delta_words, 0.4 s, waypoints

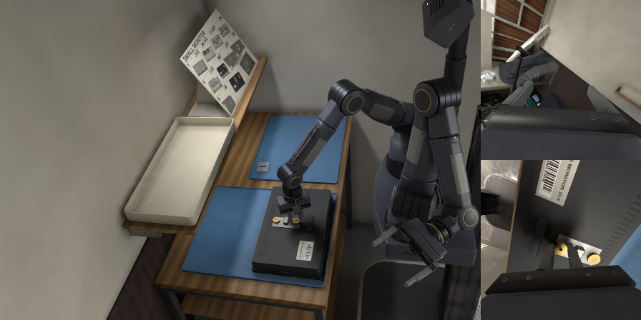R -22 1286 1131, 0 100 0, -98 0 -19, 25. L 207 998 705, -87 8 -48, -47 -35 81, 110. Base. Camera 1370, -11 65 76, 98 17 0

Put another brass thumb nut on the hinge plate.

R down 1 cw 45 close 25 L right 0 tipaway 0 B500500500
